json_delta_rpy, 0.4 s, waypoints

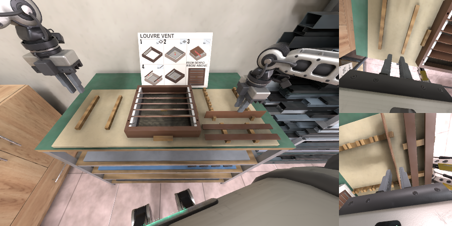R 352 -411 94, 0 0 -100, -96 29 0, 22. L 522 194 200, 0 0 -100, -29 -96 0, 20. Base. Head -17 49. Camera 115 -23 442, 63 -19 -75, -29 -96 0

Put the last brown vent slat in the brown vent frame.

{"right": {"position": {"x": 0.0, "y": 0.1, "z": -22.2}, "rotation": {"roll": -0.1, "pitch": -0.1, "yaw": 0.0}}, "left": {"position": {"x": 0.2, "y": -0.1, "z": 0.3}}}
